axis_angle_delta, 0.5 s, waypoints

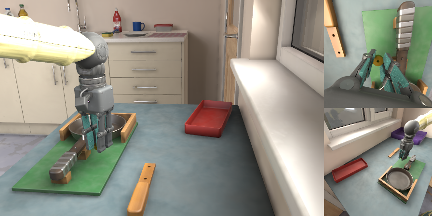R 647 -284 77, 0 0 -100, -81 59 0, 23. Camera 717 -999 409, 13 93 -33, 99 -14 -3

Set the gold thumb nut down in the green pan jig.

position: -0.1 0.0 -3.5; rotation: -0.01 -0.03 -1.00 8.6; gripper: 1.8
